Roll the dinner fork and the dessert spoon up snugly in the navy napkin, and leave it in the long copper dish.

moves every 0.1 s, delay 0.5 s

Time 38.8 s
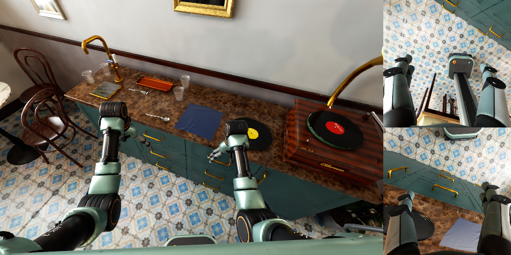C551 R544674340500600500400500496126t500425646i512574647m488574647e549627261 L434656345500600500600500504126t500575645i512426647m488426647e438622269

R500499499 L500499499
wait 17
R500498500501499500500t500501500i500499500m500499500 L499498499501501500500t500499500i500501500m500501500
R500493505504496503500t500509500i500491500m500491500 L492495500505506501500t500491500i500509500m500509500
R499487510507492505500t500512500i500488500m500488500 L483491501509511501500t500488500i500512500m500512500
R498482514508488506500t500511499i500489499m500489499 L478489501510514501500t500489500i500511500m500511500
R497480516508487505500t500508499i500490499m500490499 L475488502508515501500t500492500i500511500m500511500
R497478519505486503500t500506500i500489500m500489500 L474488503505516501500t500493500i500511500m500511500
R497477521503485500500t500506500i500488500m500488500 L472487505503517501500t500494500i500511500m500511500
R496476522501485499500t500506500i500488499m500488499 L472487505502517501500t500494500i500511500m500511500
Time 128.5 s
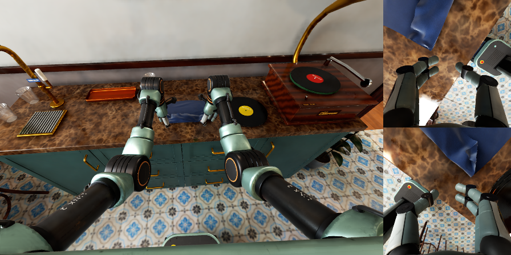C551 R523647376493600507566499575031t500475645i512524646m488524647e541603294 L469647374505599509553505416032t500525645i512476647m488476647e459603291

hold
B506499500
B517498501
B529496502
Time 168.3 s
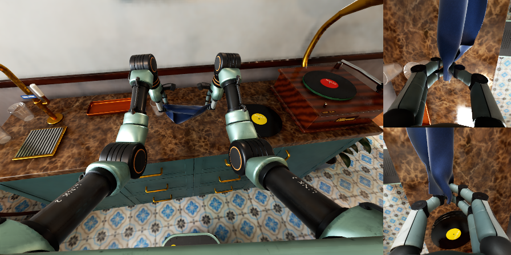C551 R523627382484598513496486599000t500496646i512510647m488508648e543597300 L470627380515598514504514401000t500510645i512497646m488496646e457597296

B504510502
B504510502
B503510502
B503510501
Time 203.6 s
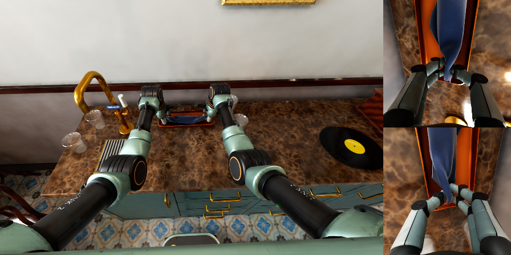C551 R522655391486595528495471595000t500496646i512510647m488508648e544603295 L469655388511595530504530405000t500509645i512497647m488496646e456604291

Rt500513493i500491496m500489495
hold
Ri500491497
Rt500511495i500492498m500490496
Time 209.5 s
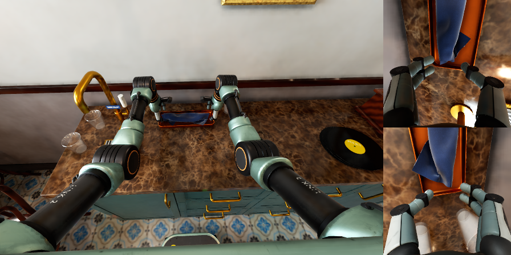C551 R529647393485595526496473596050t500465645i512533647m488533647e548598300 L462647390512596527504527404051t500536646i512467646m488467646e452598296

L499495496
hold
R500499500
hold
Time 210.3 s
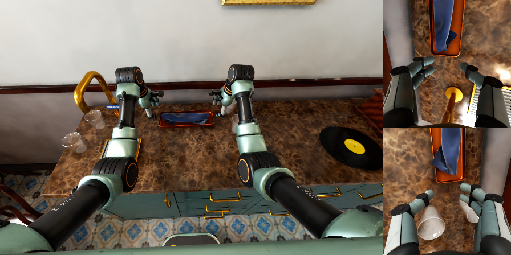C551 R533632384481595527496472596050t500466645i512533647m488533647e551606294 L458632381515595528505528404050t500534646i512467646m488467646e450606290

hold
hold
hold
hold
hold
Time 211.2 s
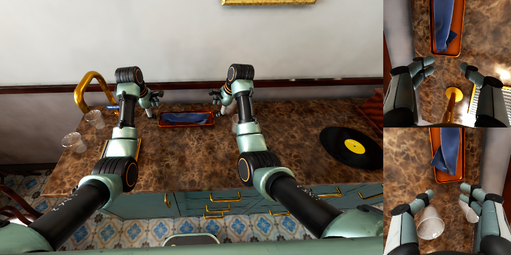C551 R533632385481595527496472596050t500466645i512533647m488533647e551605295 L458632381515595528505528404050t500534646i512467646m488467646e450606290

hold
hold
hold
hold
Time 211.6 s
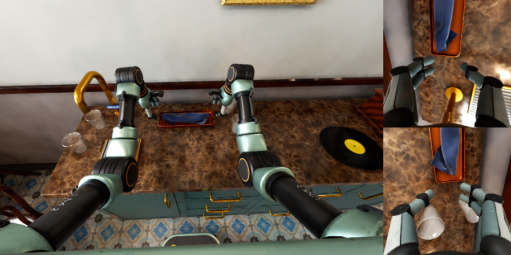C551 R533632385481595527496472596050t500466645i512533647m488533647e551605295 L458632381515595528505528404050t500534646i512467646m488467646e450606290

done
